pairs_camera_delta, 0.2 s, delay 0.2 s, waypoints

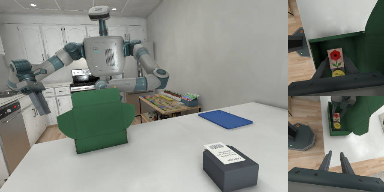R -507 83 759, 44 90 3, 5 1 -100, 35. L -196 206 806, 6 97 22, 31 19 -93, 56. Base. Camera 1325, -6 -97 -22

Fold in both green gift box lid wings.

R: position x=+0 y=+0 z=+0 rotation rx=+0.0 ry=-0.2 rz=+0.1 | L: position x=+0 y=-11 z=-3 rotation rx=+0.1 ry=-0.5 rz=+0.0 grip=+9 | base forward=+0 left=+0 turn_left=+0.0
